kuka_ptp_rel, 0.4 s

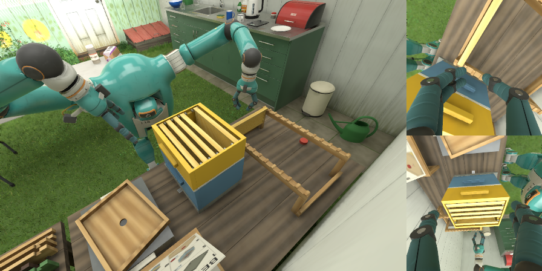R joints 135 77 -80 94 -48 91 54, 459 -161 1185, 0 37 -93, -100 2 0, 126, tips 0 -75 146, 12 74 146, -12 74 147. L joints 134 93 -110 104 -67 84 61, 456 358 998, -5 -4 -100, 88 47 -6, 28, tips 0 23 146, 12 -22 147, -12 -22 147. Torso joints 427. Base. Camera 949 -186 1528, -61 37 -70, 58 81 -8

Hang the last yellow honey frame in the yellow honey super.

L: PTP_REL {A1 -7.06, A2 6.95, A3 -1.57, A4 2.45, A5 -5.98, A6 -5.10, A7 -22.58}
L: GRIP(28.3)
